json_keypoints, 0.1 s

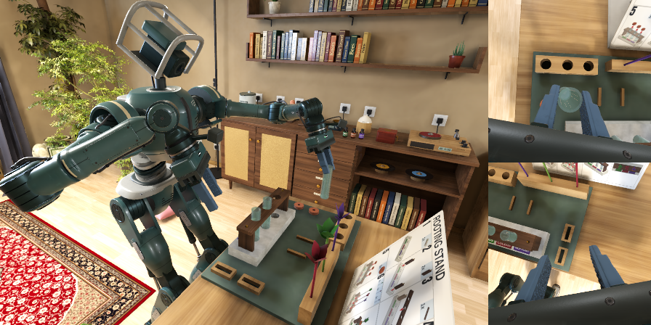R 471 -281 293, 41 22 -88, 47 -88 0, 54. L 616 157 235, 43 -8 -90, -18 -98 1, 29. Base. Camera 805 -710 616, -47 79 -40, 85 52 2
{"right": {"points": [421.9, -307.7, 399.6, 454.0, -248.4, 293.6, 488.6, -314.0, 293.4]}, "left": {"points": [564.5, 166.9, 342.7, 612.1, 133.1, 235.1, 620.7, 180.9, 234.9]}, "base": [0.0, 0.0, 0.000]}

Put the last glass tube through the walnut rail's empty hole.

{"right": {"points": [421.8, -307.7, 399.6, 454.0, -248.5, 293.6, 488.6, -314.1, 293.4]}, "left": {"points": [522.0, 140.8, 354.0, 571.5, 120.9, 246.1, 575.0, 140.5, 245.9]}, "base": [0.1, 0.0, 0.000]}
